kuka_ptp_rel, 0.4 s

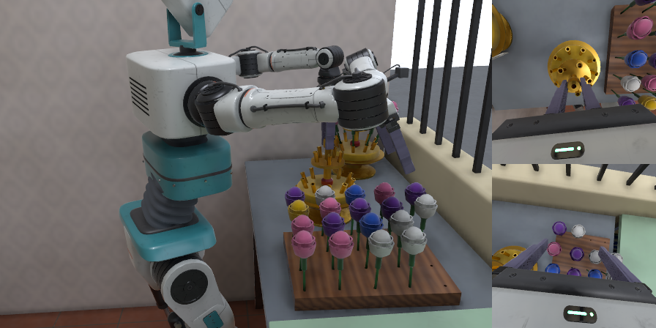R joints 110 63 -100 118 -103 88 -101, 488 -323 290, 38 -18 -91, -42 -91 0, 128. L joints 90 3 -82 73 87 -98 50, 481 -37 246, 1 0 -100, -34 -94 0, 32. Torso joints 375. Base. Camera -320 -1118 704, 41 84 -36, 89 -45 -3

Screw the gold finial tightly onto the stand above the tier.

R: PTP_REL {A1 -0.08, A2 0.03, A3 0.13, A4 0.00, A5 -0.01, A6 0.06, A7 -0.03}
L: PTP_REL {A1 -0.03, A2 -0.12, A3 0.03, A4 -0.21, A5 -0.01, A6 -0.14, A7 -46.30}
L: GRIP(21.5)
